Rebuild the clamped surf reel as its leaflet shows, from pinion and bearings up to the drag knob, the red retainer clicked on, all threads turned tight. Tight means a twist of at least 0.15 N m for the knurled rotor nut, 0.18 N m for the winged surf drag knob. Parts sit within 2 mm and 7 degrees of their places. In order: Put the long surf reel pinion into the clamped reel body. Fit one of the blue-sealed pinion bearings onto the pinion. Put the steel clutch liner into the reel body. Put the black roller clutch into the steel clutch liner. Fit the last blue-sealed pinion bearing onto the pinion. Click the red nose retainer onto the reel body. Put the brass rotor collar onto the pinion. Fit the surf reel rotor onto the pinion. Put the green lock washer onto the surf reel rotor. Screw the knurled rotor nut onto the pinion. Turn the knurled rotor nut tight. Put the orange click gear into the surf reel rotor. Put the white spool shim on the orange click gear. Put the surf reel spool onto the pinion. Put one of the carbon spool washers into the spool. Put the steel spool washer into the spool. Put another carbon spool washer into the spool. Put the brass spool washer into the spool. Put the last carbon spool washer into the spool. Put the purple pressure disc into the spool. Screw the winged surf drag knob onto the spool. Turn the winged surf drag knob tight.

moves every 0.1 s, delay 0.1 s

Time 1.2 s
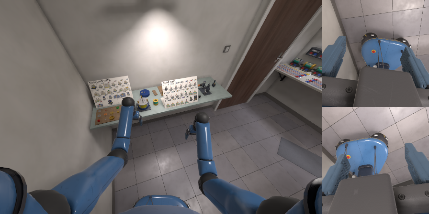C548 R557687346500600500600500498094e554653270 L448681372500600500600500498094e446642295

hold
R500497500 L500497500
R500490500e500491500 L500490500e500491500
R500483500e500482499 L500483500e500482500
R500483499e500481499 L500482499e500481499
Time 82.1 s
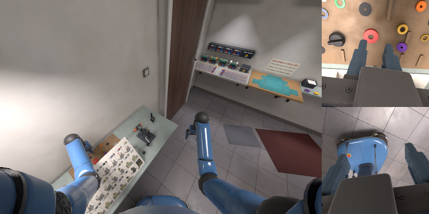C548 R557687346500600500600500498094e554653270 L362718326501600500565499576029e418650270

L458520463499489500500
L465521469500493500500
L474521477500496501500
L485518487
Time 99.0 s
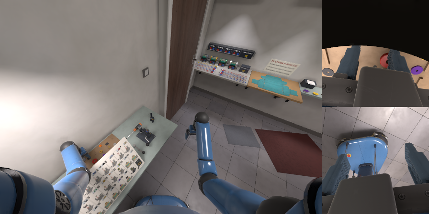C548 R558686346501600500600499498094e555653270 L353732324500600500566499575047e409644274

B501465501
B501474500
B500489500
hold
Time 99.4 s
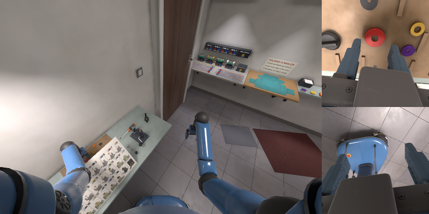C548 R556687346499600500600501497094e549653270 L349730324499600500566500575047e403644274

hold
hold
hold
hold
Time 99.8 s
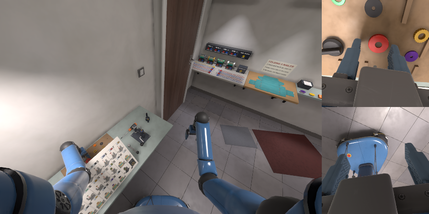C548 R559686346501600500600499498094e558653270 L354733324501600500566499575047e412644274

hold
hold
hold
hold
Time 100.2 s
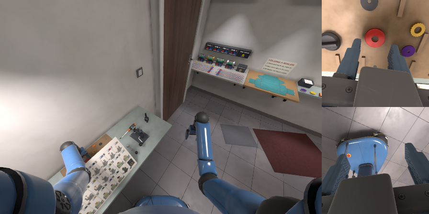C548 R556687346499600500600501498094e552653270 L351731324499600500566500575047e406644274

L497506500
L500508500
L503512500
L503514500
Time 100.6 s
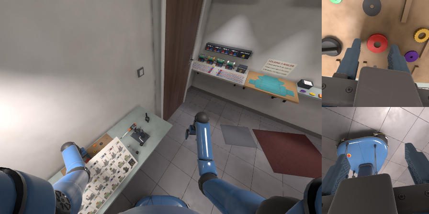C548 R558686346500600500600500498094e555653270 L352735324500600500566500575047e408643275

L501511501
L500508500
hold
hold
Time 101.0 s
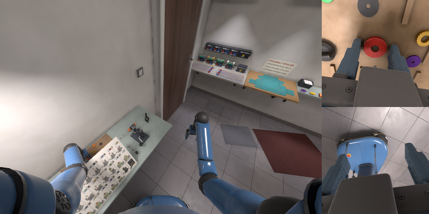C548 R557687346500600500600500498094e554653270 L352739324500600500566500575047e404641277

hold
hold
hold
L500500500
